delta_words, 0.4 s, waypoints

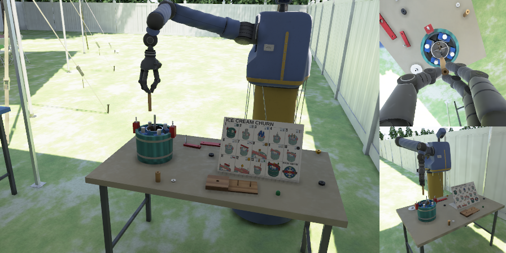R -213 420 1712, -4 100 -3, -72 -5 -69, 3, tips 0 -13 176, 15 15 178, -15 9 178. Base. Camera 822, 0 35 94, 100 -1 0

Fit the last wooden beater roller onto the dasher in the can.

R left 6 down 74 away 2 cw 1 close 3t500508496i500488495m500499499 B500500500
